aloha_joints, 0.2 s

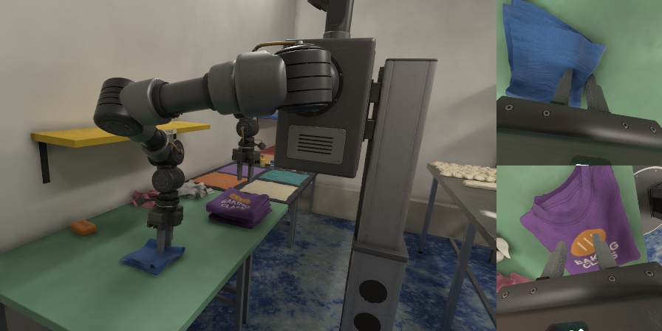R joints 97 41 -120 131 -67 -12 100, 383 -275 142, 0 0 -100, -97 25 0, 42. L joints 81 10 -122 92 -63 -11 -7, 464 136 14, 0 11 -99, 0 -99 -11, 23. Torso joints 776. Base. Camera -48 778 467, 36 -90 -23, -92 -38 6
[1.421, 0.168, -2.135, 1.605, -1.093, -0.184, -0.119, 0.21, 1.690, 0.715, -2.097, 2.283, -1.162, -0.217, 1.754, 0.38, 0.776, 0.000, 0.000, 0.000]

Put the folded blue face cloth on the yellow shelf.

[1.418, 0.160, -2.141, 1.590, -1.103, -0.173, -0.122, 0.12, 1.690, 0.714, -2.097, 2.281, -1.162, -0.215, 1.753, 0.38, 0.776, 0.000, 0.000, 0.000]
